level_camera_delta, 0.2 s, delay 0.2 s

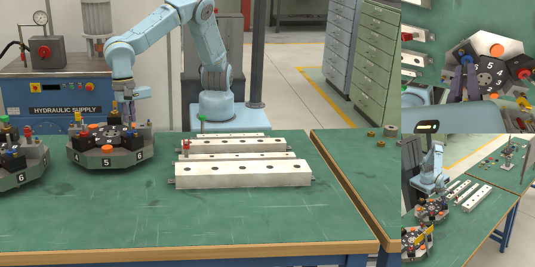R -218 495 1247, 10 98 -16, -88 1 -48, 9. Base. Camera 655, 0 40 92, 100 0 0

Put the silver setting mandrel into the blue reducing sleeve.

R500507500500500500491 B500500500
